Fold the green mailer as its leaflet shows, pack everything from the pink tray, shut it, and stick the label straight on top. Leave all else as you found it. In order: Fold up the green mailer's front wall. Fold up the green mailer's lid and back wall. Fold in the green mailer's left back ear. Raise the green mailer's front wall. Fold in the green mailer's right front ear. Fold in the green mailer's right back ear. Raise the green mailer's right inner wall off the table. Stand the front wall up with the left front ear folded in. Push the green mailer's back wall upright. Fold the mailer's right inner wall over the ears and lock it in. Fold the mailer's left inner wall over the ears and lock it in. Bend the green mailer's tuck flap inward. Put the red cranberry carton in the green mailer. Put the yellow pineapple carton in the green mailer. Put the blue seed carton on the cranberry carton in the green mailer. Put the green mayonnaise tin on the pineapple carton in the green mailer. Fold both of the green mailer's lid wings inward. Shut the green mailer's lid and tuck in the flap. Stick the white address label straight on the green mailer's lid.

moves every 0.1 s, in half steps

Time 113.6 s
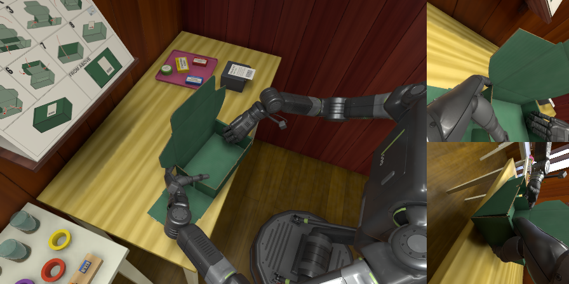C553 R527704409457584534449508415004t515540623i520559624m504559624r488558621l473558609e631680426 L488691364553524581584474453096t509531613i522391623m504394625r490459566l479461559e534662255

R502498502500468500500 L558498456500468500500i500495498
R500498502500468502500 L559498463500468500500i499497498
R498498502500474502500 L552494476502476500500i499500500
R498498500500482500500 L536494481502484500500i499503501m499500500
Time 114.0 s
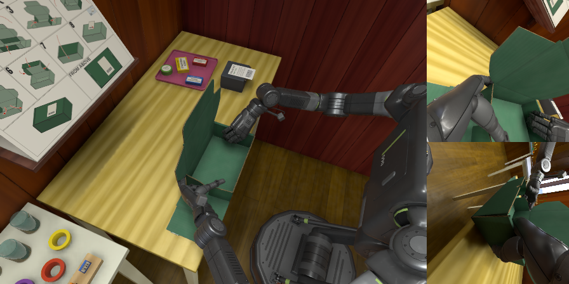C553 R527704408450583523468507406004t515540623i520559624m504559624r488558621l473557609e630677429 L499691357534524591592474472096t509531613i521388621m504393625r490459566l479461559e535650239

L517498487i500503502m499501501
Li501505502m500501500
L504502498500500498500i501506502
hold
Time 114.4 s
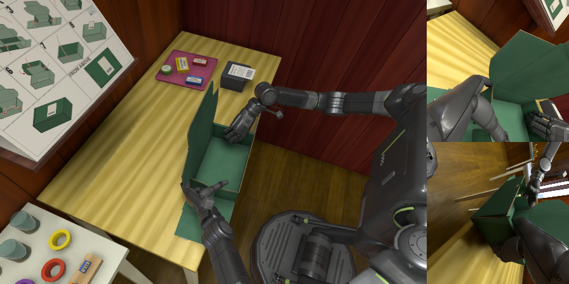C553 R527704408450584522472508404004t515540623i520559624m504559624r488558621l473557609e629676429 L500691355531524592593474475096t509531613i521395624m504394625r490459566l479461559e533643238

Li501499500
Rt502520491i500489496m500496498 L504498500t506479511i502499500m502503500
Rt500507498i500496499m500499500r500499500 L495498488t506473511m502509500
Rt500499500i500501500m500501500r500501500l500501500 L484496469t505474508m502513500
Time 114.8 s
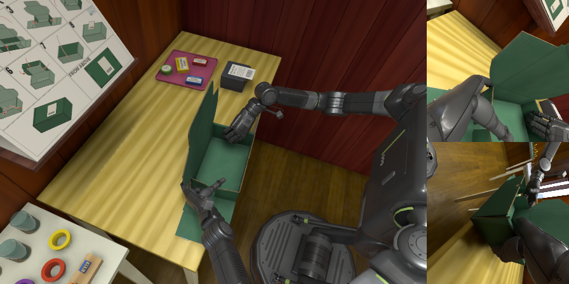C553 R527704408450584521472507404005t515539624i521559624m504559624r488558621l473557609e629677429 L500691355531523592593474475096t513514622i523396625m506398625r490459566l479461559e534644237

Rt500499500i500501500m500501500r500502500l500502500 L476494448498500502500t502485502m501512500e554556456
Rt500499500i500502500m500502500r500502500l500503500 L478490428495500508500t500488500m500512500
R504484500t500499500i500502500m500503500r500503500l500503500 L486484427495502516500t500487500m500512500
R504454502t500493500i500506500m500506500r500506500l500507500 L503486440490504525500t500486500m500512500
